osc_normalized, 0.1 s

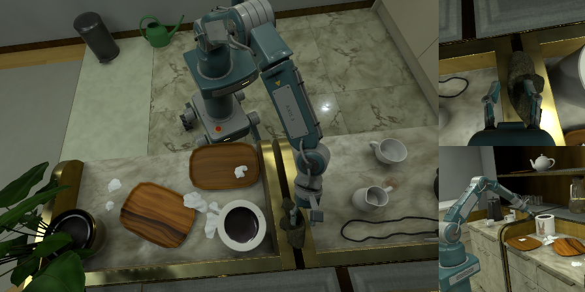R 757 -36 130, 60 -30 -74, -44 -90 0, 40. Base. Camera 734 -227 802, -40 10 -91, 40 91 -8

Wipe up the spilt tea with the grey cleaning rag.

[-0.021, 0.006, 0.077, -0.005, 0.003, 0.000, -0.43, 0.000, 0.000, 0.000]
